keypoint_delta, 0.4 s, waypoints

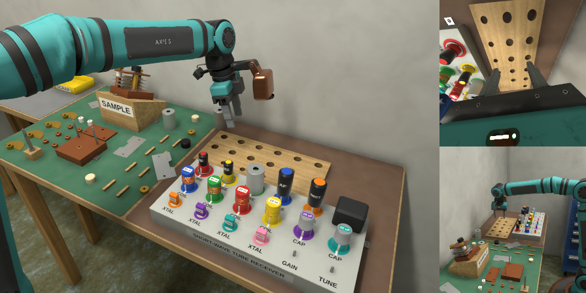R 36 458 761, 23 97 -6, 34 -2 94, 57. Camera 598, -1 59 81, 100 1 0

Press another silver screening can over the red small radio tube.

R485544666435506520456509511
